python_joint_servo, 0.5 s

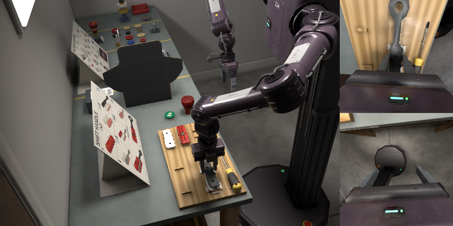R joints -66 147 7 134 -10 -18 146, 254 -208 933, 0 17 -98, 17 -97 -17, 110. L joints 84 54 -118 97 -57 -7 48, 438 290 911, 0 0 -100, -99 -11 0, 36. Torso joints 880. Base. Camera 553 1126 1851, 0 -79 -62, -99 8 -10
right.servo_j([-1.154, 2.562, 0.115, 2.334, -0.183, -0.308, 2.549])
right.gripper.move(0.110)
left.servo_j([1.461, 0.939, -2.059, 1.685, -0.998, -0.129, 0.837])
left.gripper.move(0.036)
torso.move(0.880)
base.move(0.000, 0.000, 0.000)

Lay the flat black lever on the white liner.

left.servo_j([1.450, 0.931, -2.059, 1.677, -0.988, -0.133, 0.837])
left.gripper.move(0.026)
